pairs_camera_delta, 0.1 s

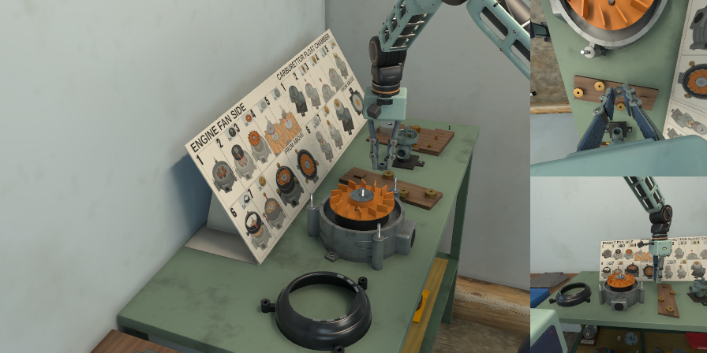R 287 -39 1439, 6 86 51, -97 -6 22, 19. Base. Camera 807, -6 -87 -50

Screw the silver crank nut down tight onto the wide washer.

position x=-10 y=-19 z=-32 rotation rx=-0.9 ry=-7.2 rz=-4.5 grip=-11 | base forward=+0 left=+0 turn_left=+0.0
